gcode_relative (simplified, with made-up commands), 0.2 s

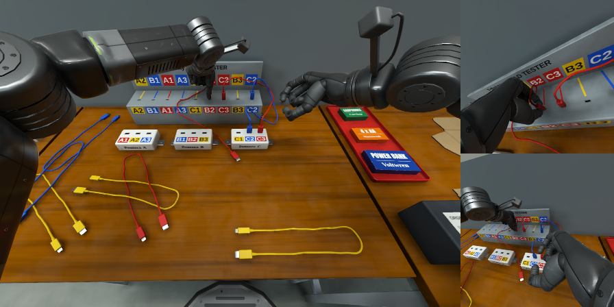R 534 -118 190, 4 71 -71, 100 -5 0, 15, tips 17 26 106, 17 68 107, 6 43 74, -10 40 66, -21 39 60. L 734 72 113, 9 -1 -100, -94 -33 -8, 0, tips 12 -38 124, 18 -55 126, 7 -45 62, -10 -43 56, -22 -42 51. Base. Head 0 36. Camera 200 -2 423, 65 0 -76, 0 -100 0

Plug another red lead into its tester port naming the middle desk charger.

T1 G91 G1 X0.0 Y0.0 Z0.0 A0.0 B0.0 C0.0 S15.1
T2 G91 G1 X1.6 Y-1.7 Z-0.1
